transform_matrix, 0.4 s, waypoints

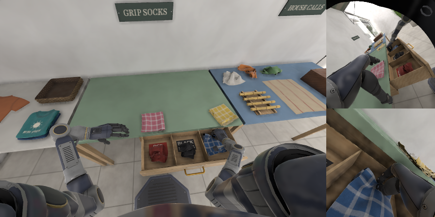R 417 -438 686, 32 0 -95, 95 0 32, 0, tips 14 38 125, 22 50 126, 9 53 128, -13 47 122, -27 49 110. L 370 209 918, 6 -42 -91, -11 90 -42, 96, tips 15 18 120, 21 -108 123, 4 -112 122, -12 -113 118, -28 -110 98. Base. Camera 107 -9 1491, 61 -7 -79, -12 -99 0
right matrix: -0.002 0.948 0.320 0.417 1.000 0.003 -0.004 -0.438 -0.005 0.320 -0.948 0.686; gripper: 0.000; thumb: 0.014 0.038 0.125; index: 0.022 0.050 0.126; middle: 0.009 0.053 0.128; ring: -0.013 0.047 0.122; little: -0.027 0.049 0.110
left matrix: -0.992 -0.114 0.056 0.370 -0.127 0.900 -0.416 0.209 -0.003 -0.420 -0.907 0.918; gripper: 0.096; thumb: 0.015 0.018 0.120; index: 0.021 -0.108 0.123; middle: 0.004 -0.112 0.122; ring: -0.012 -0.113 0.118; little: -0.028 -0.110 0.098
base: 0.000 0.000 0.000

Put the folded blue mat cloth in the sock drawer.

right matrix: -0.002 0.941 0.338 0.421 1.000 0.001 0.002 -0.437 0.002 0.338 -0.941 0.678; thumb: 0.019 0.073 0.108; index: 0.019 0.032 0.117; middle: 0.005 0.038 0.120
left matrix: -0.992 -0.114 0.056 0.369 -0.127 0.900 -0.416 0.210 -0.003 -0.420 -0.907 0.918; thumb: 0.015 0.019 0.119; index: 0.021 -0.112 0.120; ring: -0.012 -0.113 0.119
